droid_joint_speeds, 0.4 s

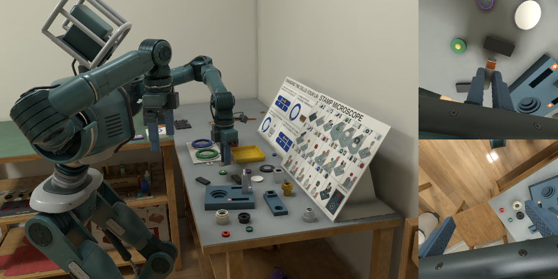R joints 133 58 -100 116 -58 104 -120, 343 -241 289, 0 -1 -100, 0 100 -1, 110. L joints 103 35 -107 106 -82 78 -77, 434 124 78, 0 0 -100, 57 -82 0, 13. Torso joints 299. Base. Camera 659 -1148 616, -20 92 -33, 98 19 -5

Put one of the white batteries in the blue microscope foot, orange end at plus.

[0.00, 0.00, 0.00, 0.00, 0.00, 0.00, 0.00, 0.00, -0.08, -0.48, 0.08, -0.39, 0.06, 0.00, -0.63, 0.91, -0.001, 0.000, 0.000, 0.000]
